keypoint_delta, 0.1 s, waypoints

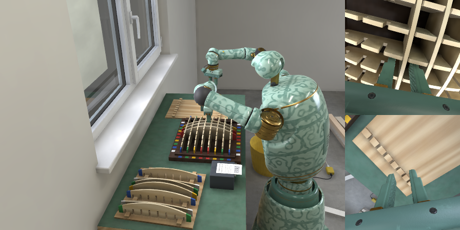R 217 820 1998, 0 100 0, -80 0 60, 25. L 157 909 1676, 0 100 -1, -19 0 -98, 25. Base. Camera 1001, -3 45 89, 100 6 0

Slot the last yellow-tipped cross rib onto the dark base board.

R500500500500500500500501500 L500478500500499500501499500 B500500500
